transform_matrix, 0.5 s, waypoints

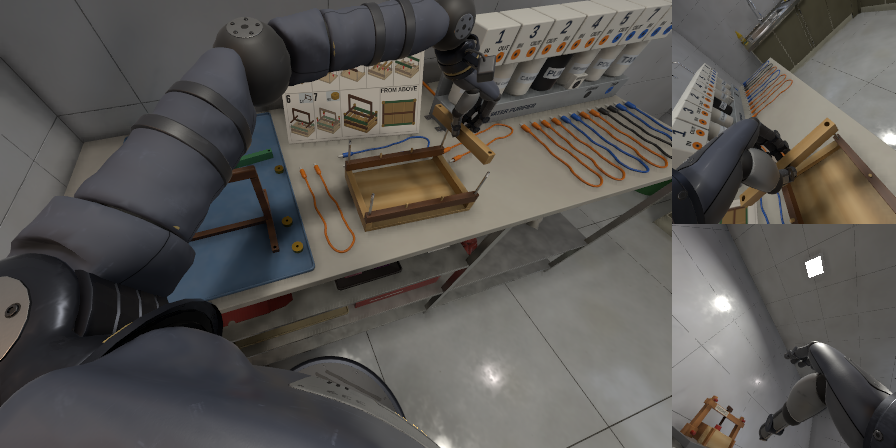R 418 17 787, 98 19 -2, 1 5 100, 96, tips 15 -12 123, 21 106 124, 4 106 125, -13 107 122, -28 104 102. L 680 -20 178, -1 1 -100, -59 81 1, 13, tips 16 -30 125, 21 -59 126, 4 -57 125, -12 -54 122, -27 -55 110. Base. Head 25 55. Camera 116 30 524, 52 24 -82, 42 -91 0
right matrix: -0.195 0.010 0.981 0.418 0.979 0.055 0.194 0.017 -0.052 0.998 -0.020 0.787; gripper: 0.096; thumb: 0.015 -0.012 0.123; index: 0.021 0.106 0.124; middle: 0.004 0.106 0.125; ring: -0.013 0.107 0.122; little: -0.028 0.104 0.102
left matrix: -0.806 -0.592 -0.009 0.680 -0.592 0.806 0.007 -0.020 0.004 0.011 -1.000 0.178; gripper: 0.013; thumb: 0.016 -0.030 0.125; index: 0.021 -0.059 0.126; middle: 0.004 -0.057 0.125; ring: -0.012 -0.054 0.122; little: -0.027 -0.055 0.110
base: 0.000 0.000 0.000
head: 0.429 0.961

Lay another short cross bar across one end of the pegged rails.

right matrix: -0.194 0.019 0.981 0.418 0.980 0.054 0.192 0.018 -0.049 0.998 -0.029 0.787
left matrix: -0.835 -0.550 -0.005 0.698 -0.550 0.835 0.006 -0.048 0.001 0.008 -1.000 0.158; gripper: 0.000; thumb: 0.016 -0.037 0.123; index: 0.021 -0.055 0.125; middle: 0.004 -0.056 0.125; ring: -0.013 -0.053 0.122; little: -0.027 -0.055 0.109
base: 0.000 0.000 0.001
head: 0.431 0.959
